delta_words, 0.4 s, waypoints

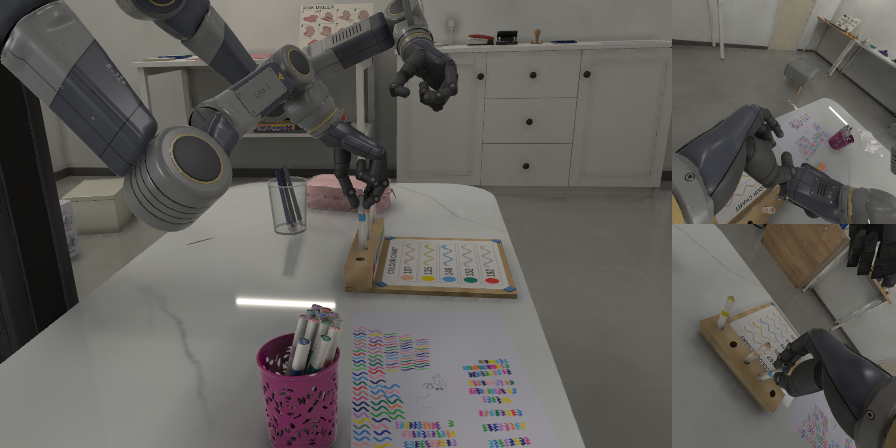R 34 270 904, 2 100 -4, 98 -1 19, 3, tips 16 36 124, 24 54 126, 7 53 125, -10 43 56, -22 42 51. L 119 114 911, -50 57 -65, -84 -13 53, 14, tips 17 -26 106, 17 -67 108, 7 -43 74, -10 -40 66, -21 -39 60. Base. Camera 404, -1 33 95, 100 3 0

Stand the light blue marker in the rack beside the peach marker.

R up 1 tipaway 1 open 6t500497500i500504500m500504500r500500500l500500500 L down 1 away 1 cw 1 tipright 1 close 1t500500500i500500501m500500499r500500500l500500499 B500501500
